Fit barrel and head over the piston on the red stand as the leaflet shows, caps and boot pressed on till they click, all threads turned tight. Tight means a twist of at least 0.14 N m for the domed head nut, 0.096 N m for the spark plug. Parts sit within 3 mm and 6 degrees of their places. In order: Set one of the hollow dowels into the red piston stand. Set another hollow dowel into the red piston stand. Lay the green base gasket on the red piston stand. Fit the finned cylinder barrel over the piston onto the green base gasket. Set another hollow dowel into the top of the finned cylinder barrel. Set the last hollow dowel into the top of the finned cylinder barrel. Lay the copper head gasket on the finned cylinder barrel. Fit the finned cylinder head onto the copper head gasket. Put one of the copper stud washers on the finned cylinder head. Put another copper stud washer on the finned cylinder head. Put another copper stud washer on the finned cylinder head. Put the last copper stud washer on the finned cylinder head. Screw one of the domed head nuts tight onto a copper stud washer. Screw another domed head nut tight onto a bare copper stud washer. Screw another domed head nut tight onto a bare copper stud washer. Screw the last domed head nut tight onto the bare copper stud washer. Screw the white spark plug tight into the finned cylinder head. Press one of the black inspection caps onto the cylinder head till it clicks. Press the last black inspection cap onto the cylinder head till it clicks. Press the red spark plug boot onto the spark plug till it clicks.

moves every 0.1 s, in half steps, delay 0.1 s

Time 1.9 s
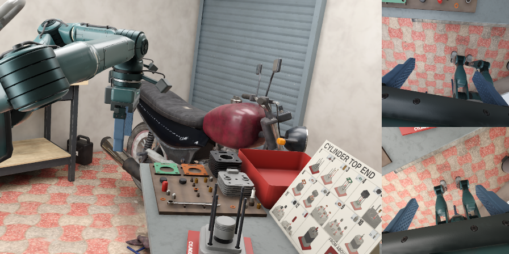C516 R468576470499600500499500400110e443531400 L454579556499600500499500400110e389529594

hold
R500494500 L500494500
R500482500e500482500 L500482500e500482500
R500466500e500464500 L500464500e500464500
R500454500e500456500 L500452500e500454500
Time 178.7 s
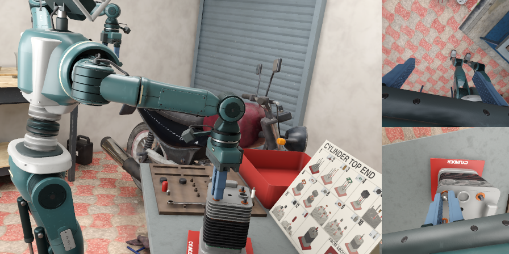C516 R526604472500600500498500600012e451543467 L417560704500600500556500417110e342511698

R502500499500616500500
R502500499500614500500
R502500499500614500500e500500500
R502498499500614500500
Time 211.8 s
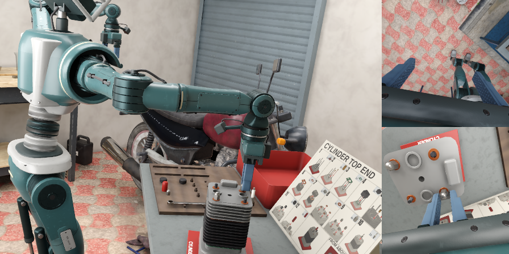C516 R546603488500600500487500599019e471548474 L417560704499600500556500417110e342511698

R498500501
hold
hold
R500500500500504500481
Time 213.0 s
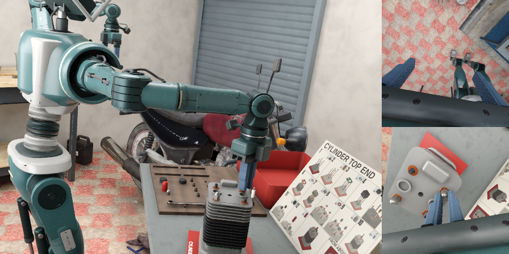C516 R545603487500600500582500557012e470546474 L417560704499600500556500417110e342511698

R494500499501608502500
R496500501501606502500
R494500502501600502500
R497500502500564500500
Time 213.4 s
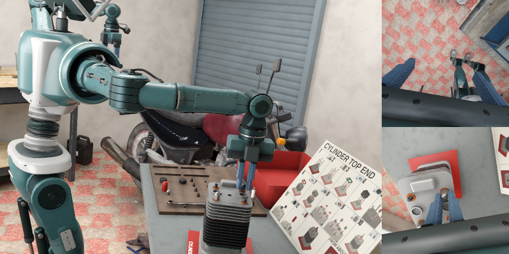C516 R544603487500600500598500482012e469546473 L417560704500600500556500417110e342511698

R500500503500524500500
hold
hold
R503500500500452500510
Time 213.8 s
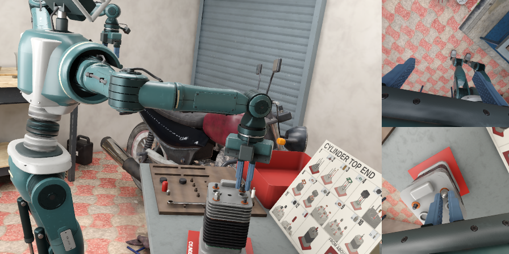C516 R543603487500600500596500471012e469546473 L417560704500600500556500417110e342511698

R506500501500406500507
R507500502500388500500
R504500502500388500500
R504500502500388500500e503508500
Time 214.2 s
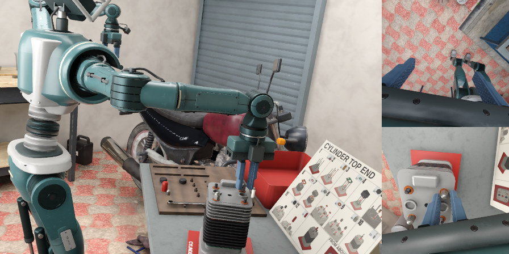C516 R545603487500600500589500546019e470546474 L417560704499600500556500417110e342511698

R504500502500390500500
R504500505500390500500
R502500503499390498500
R501500504499390498500
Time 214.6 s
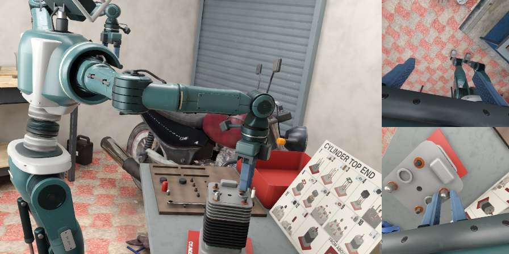C516 R545603488500600500525500597019e471547474 L417560704500600500556500417110e342511698

R501500504500398500500
R500500503500436500500
R500500500500476500500
R500500500
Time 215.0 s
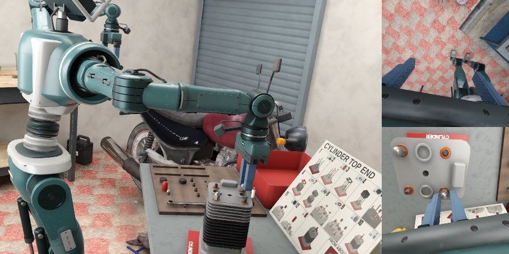C516 R545603488500600500476500597019e471547474 L417560704500600500556500417110e342511698

hold
R500500500500502500481
R500500500500504500500
R500500500500514500500
R499500498500552500500
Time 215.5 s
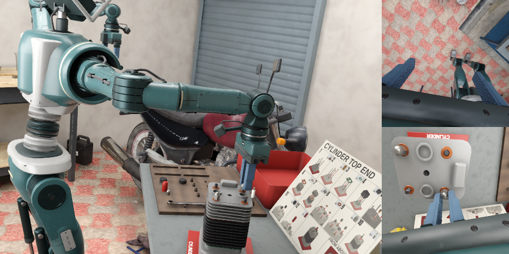C516 R545603488500600500479500598013e471547474 L417560704499600500556500417110e342511698

R500500497500590500500
R498500497501606502500e498506497
R498500497502608499500
R496500498500608500500
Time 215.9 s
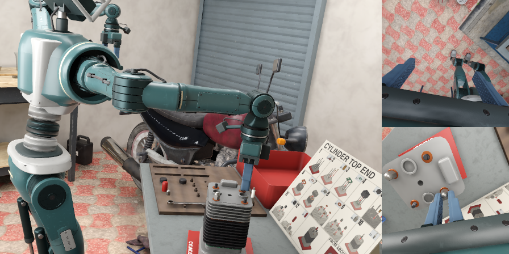C516 R545603487500600500543500590012e471547474 L417560704500600500556500417110e342511698

R496500498501608502500
R494500499501610502500
R494500499501608502500
R494500502500608500500
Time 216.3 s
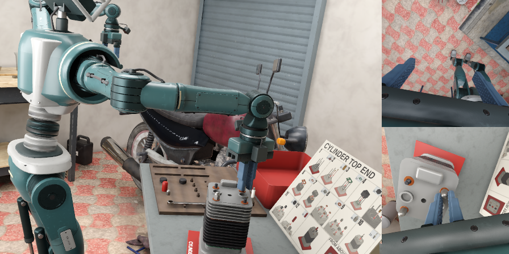C516 R544603487500600500595500530012e470546473 L417560704499600500556500417110e342511698

R495500504500602500500e495504496
R497500502501564502500
hold
hold
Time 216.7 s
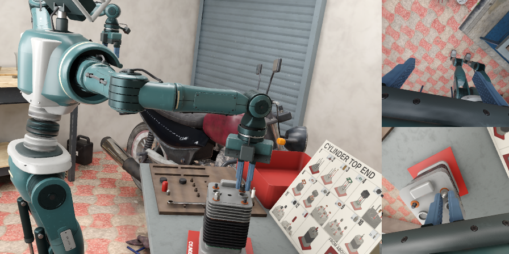C516 R543603487500600500596500472012e469547473 L417560704500600500556500417110e342511698

hold
R502500503502454499510
R504500502502406499507
R506500501500390500500
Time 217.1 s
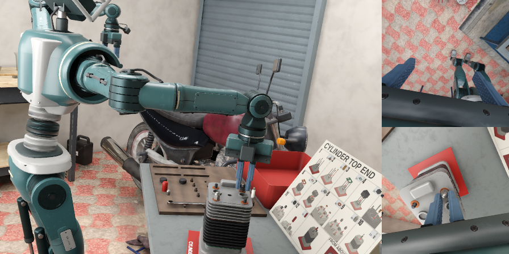C516 R544603487500600500599500485017e469547473 L417560704500600500556500417110e342511698

R506500501499390498500
R504500502499388498500
R504500502500390500500
R504500505500390500500
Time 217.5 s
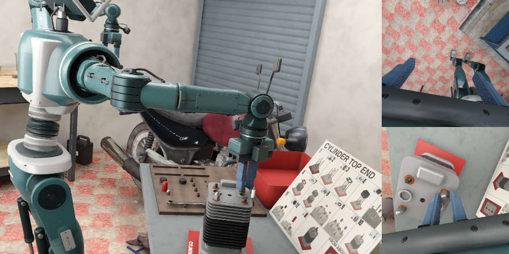C516 R545603487500600500571500571019e471546474 L417560704500600500556500417110e342511698

R502500503500390500500e502508499
R501500504499390498500
R501500504499396498500
R500500503500434500500
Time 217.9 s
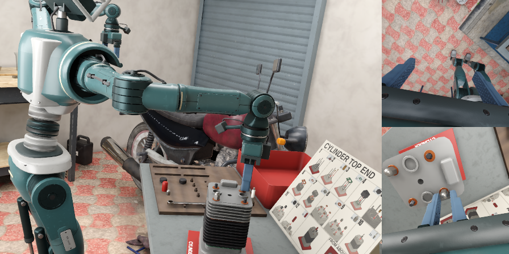C516 R545603488500600500495500600019e471547474 L417560704500600500556500417110e342511698

hold
hold
hold
R500500500500504500481
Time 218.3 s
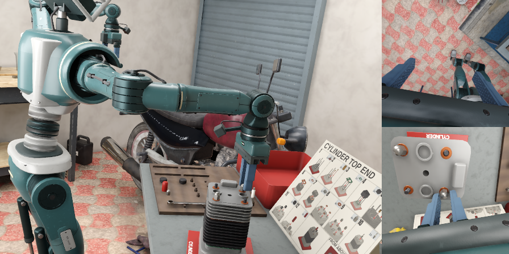C516 R545603489500600501476499597019e471547474 L417560704499600500556500417110e342511698

R500502500500514500500
R500500497500552500500
R500500497500590500500
R499500496500604500500
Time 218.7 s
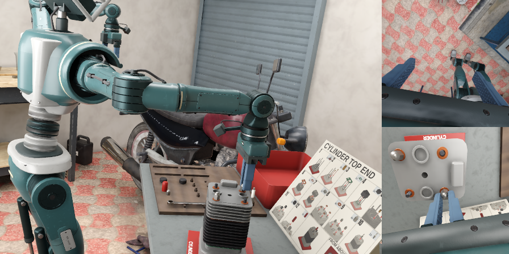C516 R545603488500600500494500600013e471547474 L417560704500600500556500417110e342511698

R498500497500606500500
R496502498501608502500
R496502498501610502500e495506496
R494502499501610502500
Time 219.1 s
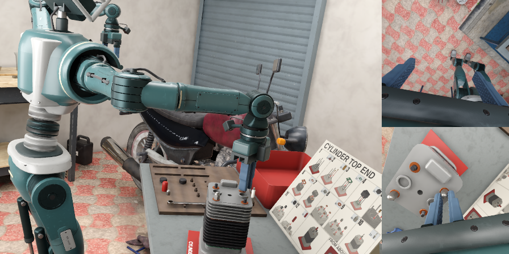C516 R545603487500600500575500566012e470547474 L417560704500600500556500417110e342511698

R494502499501608502500
R494502502500608500500
R494502502500602500500
R497500502501564502500
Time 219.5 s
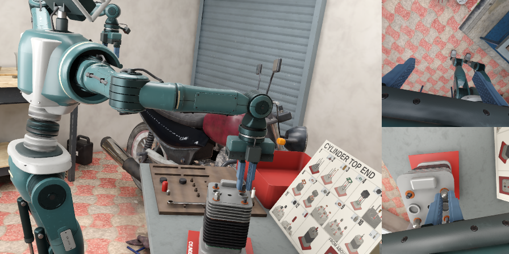C516 R544603487501600500599499490012e469546473 L417560704500600500556500417110e342511698

hold
hold
hold
R501500502500454500510
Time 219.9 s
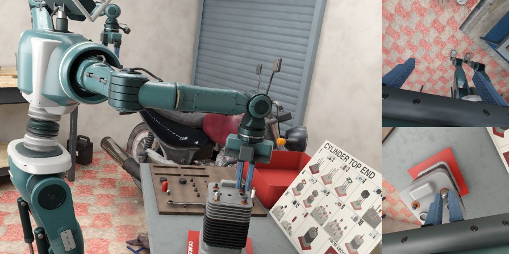C516 R543603487500600500596500472012e469546473 L417560704500600500556500417110e342511698

R504500502500408500507
R506500501500390500500
R506500501500390500500e506508501
R504502502500390500500
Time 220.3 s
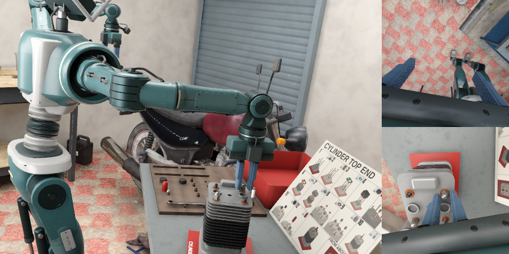C516 R544603487500600500593500536019e470547474 L417560704500600500556500417110e342511698

R505500504500390500500
R504500502499388498500
R502500503499388498500
R501500504500390500500
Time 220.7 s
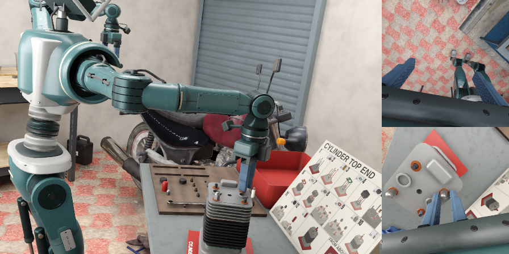C516 R545603488500600500536500593019e471547474 L417560704499600500556500417110e342511698

R499500506500396500500
R501500504500436500500
hold
R500500500
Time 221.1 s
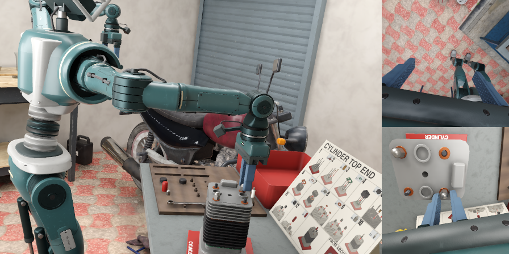C516 R545603489500600500478500597019e471547474 L417560704499600500556500417110e342511698

hold
R500500500500500500481
R500500500500504500500
R499500498500514500500
R499500498500550500500
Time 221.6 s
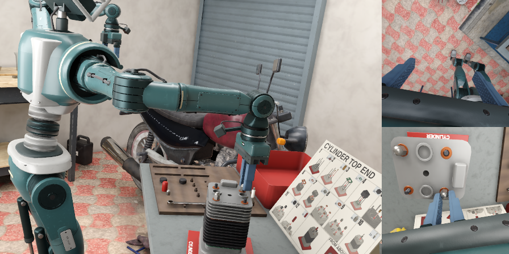C516 R545603488500600500479500598013e471547474 L417560704499600500556500417110e342511698

R500500497500588500500e499506498
R499500496500606500500
R498500497500608500500
R496500498500610500500
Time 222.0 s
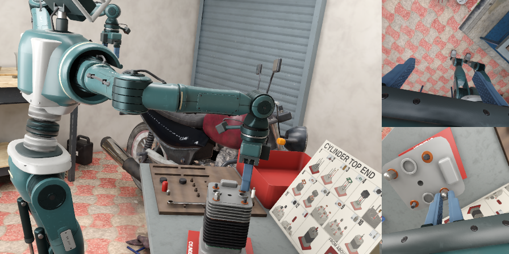C516 R545603487500600500543500590012e471547474 L417560704500600500556500417110e342511698

R496500498500610500500
R494500499502610499500
R494500499502608499500e496504495
R494500502501608502500
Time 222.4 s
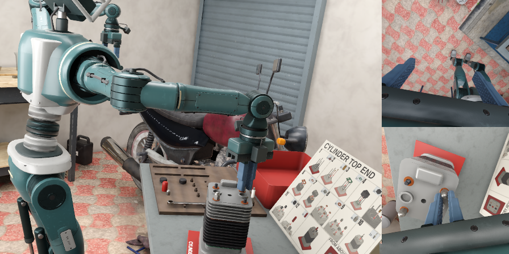C516 R544603487501600500595500530012e470547473 L417560704500600500556500417110e342511698

R494500502501602502500
R497500502501564502500
hold
hold
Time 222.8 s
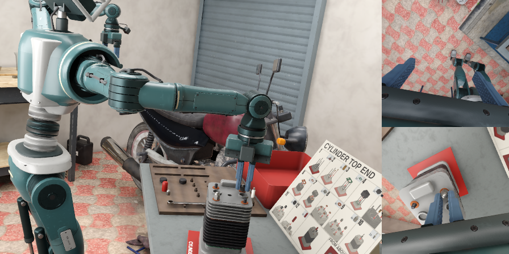C516 R543603487500600500596500472012e469547473 L417560704499600500556500417110e342511698

R500500503500500500500
hold
hold
R503500500502452499510
R504500502500406500507
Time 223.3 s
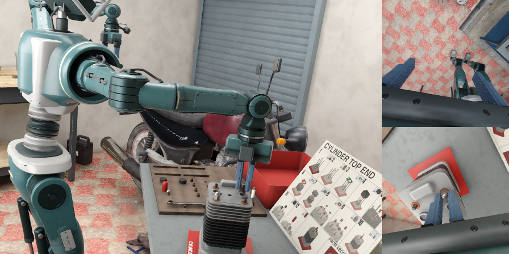C516 R544603487500600500599500485015e469546473 L417560704500600500556500417110e342511698

R506500501500390500500
R506500501500390500500
R504500502500390500500
R504500502500390500500e506508501
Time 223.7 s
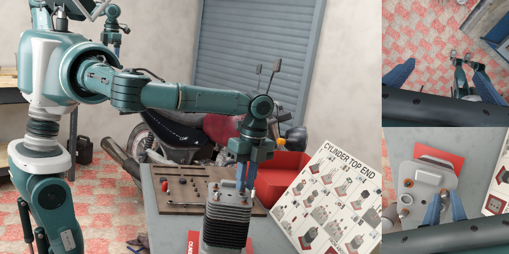C516 R545604487500600500577500564019e471546474 L417560704500600500556500417110e342511698

R502500503500390500500
R504500505499388498500
R501500504499390498500
R501498504500398500500
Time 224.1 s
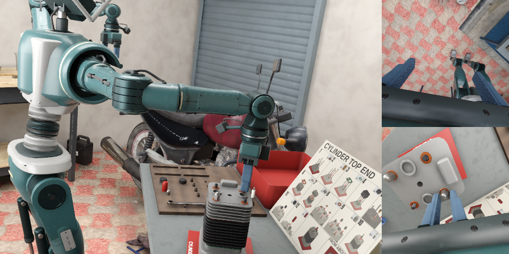C516 R545603488500600500505500600019e471547474 L417560704500600500556500417110e342511698

R500500503500434500500
hold
hold
hold
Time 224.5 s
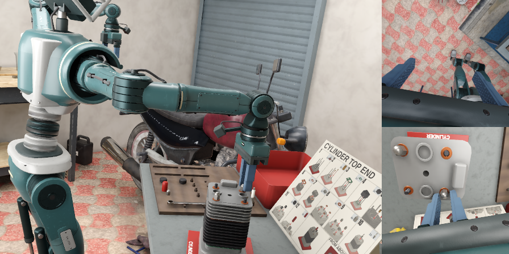C516 R545604488500600500476500597019e471547474 L417560704500600500556500417110e342511698

R500500500500504500481
R500500500500512500500
R502500499500542500500
R500500497500572500500
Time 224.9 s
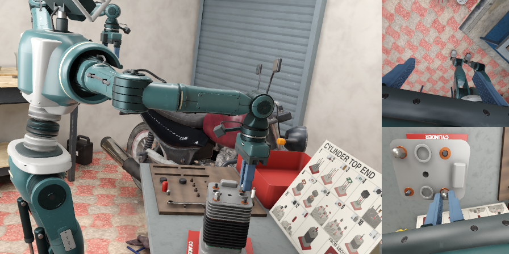C516 R545604488500600500491500600013e471547474 L417560704500600500556500417110e342511698

R500500497500584500500
R500500497500582500500
R499500498502552499500
R500500500502518499500
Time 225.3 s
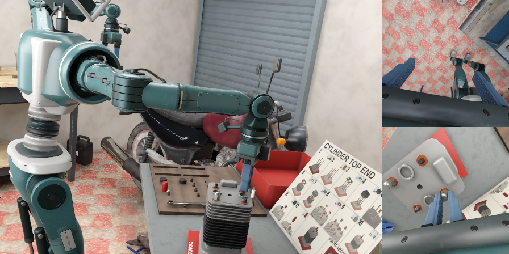C516 R545604487500600500543500590012e471546474 L417560704500600500556500417110e342511698

hold
hold
R501500502500510500500
R500500500500518500500e502506499
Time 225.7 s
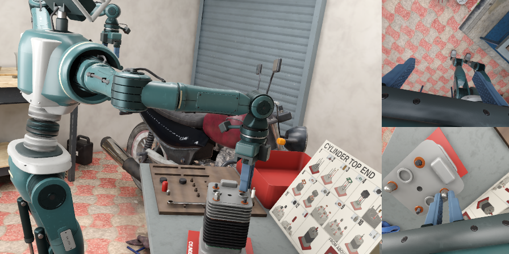C516 R545604487500600500545500589012e471546474 L417560704500600500556500417110e342511698

R500500500500514500500
hold
hold
R501500502500508500500
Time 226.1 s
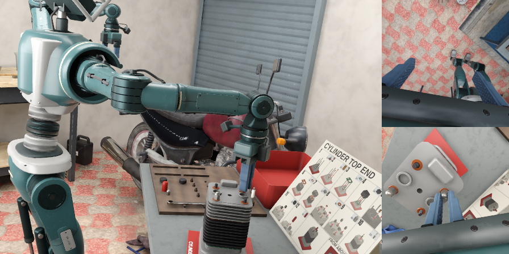C516 R545604487500600500552500585012e471547474 L417560704500600500556500417110e342511698

R500500500500514500500
R500500500500510500500
hold
hold
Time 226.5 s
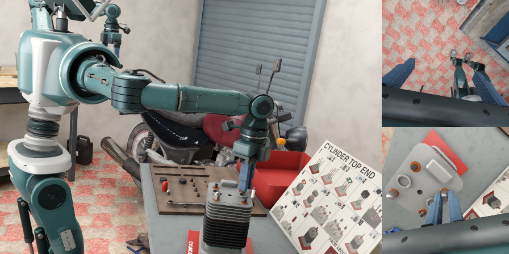C516 R545604487500600500557500582012e471547474 L417560704500600500556500417110e342511698

R500500500501508502500
R500500500501516502500
R500498500500512500500
hold
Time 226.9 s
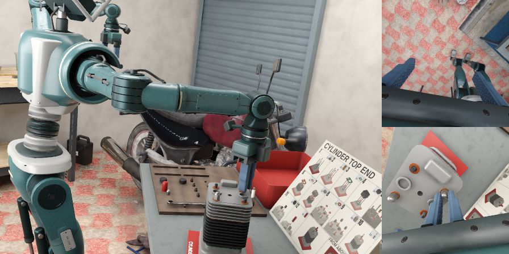C516 R545604487500600500563500578012e471547474 L417560704500600500556500417110e342511698

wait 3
R501498502
hold
hold
R501496502500500500510
R501496502500500500507
hold
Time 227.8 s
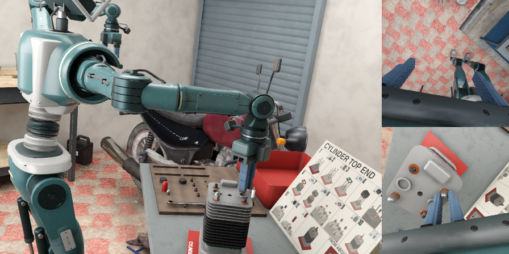C516 R545603487500600500563500578022e471547474 L417560704500600500556500417110e342511698

hold
R498502501
R494502505
R492500506500498500500
hold
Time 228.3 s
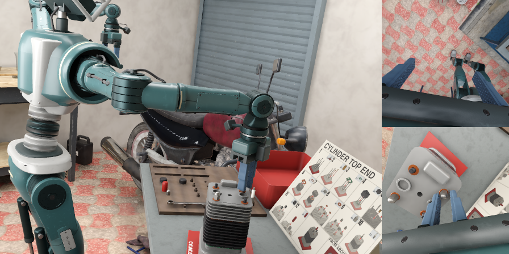C516 R544603488500600500563500578019e470547474 L417560704499600500556500417110e342511698

hold
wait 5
R500502500
hold
hold
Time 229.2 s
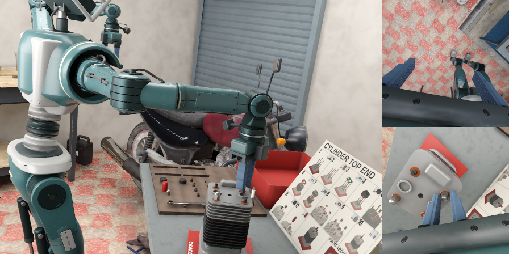C516 R544603488500600500562500578019e470547474 L417560704500600500556500417110e342511698

hold
R499500498500504500481
R499500498500514500500
R500502500500544500500
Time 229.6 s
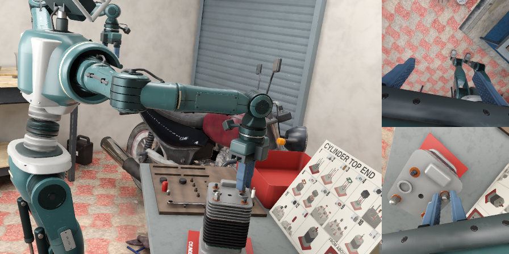C516 R544603488500600500565500576015e470547473 L417560704500600500556500417110e342511698

R501500502500574500500
R500500500500588500500
R500500500500586500500
R500500500500500500500
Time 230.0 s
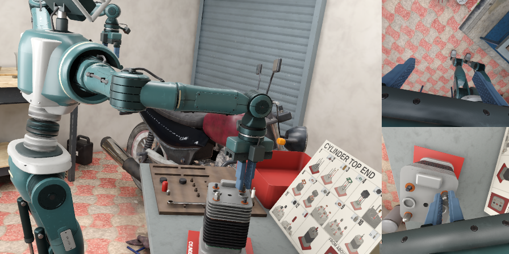C516 R544603488500600500595500532014e470546473 L417560704500600500556500417110e342511698

hold
hold
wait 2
R500500500500502500500
R500500500500508500500
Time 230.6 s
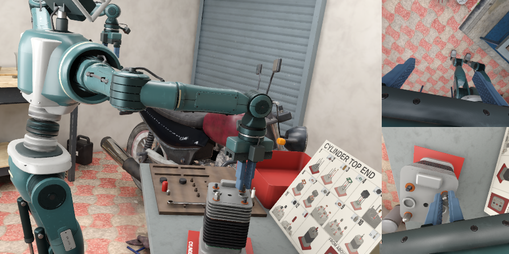C516 R544603488500600500591500540013e470546473 L417560704500600500556500417110e342511698

R502500499500514500500
R502500499500512500500
hold
hold
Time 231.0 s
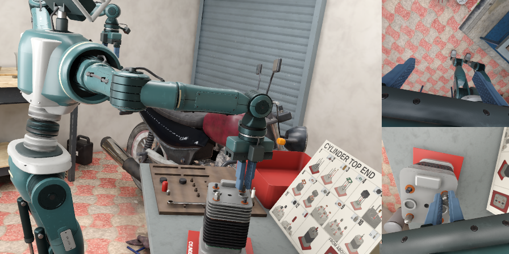C516 R544603488499600500594500535013e470546474 L417560704500600500556500417110e342511698

R502500499499502498511
hold
hold
hold
